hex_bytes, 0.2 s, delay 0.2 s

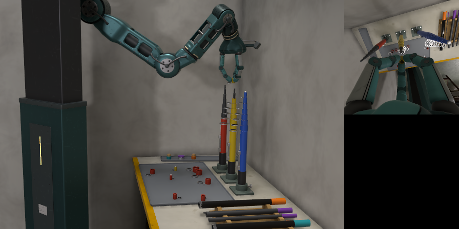R 233 145 1652, 6 100 -1, -56 3 -83, 8, tips 0 -12 152, 11 6 152, -10 6 152. Base. Camera 548, 0 17 99, 100 -1 0

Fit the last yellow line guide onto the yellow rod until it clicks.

8027FF8247FD7F5819FFF800800800800800800800800800800800800
